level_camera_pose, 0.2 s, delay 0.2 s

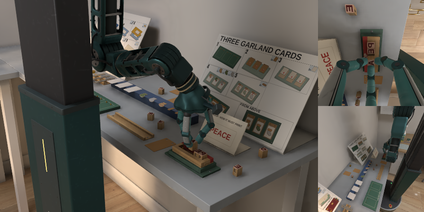R 92 488 941, 2 100 0, -99 2 -13, 13, tips 0 -18 152, 16 9 152, -8 4 148. Base. Camera 1406, 0 38 92, 100 0 0
R523622485502600500401502487013t500500500i500500500m500500500 B500500500

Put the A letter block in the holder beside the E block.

R524623485502600500401502488000t500510496i488490493m502499499
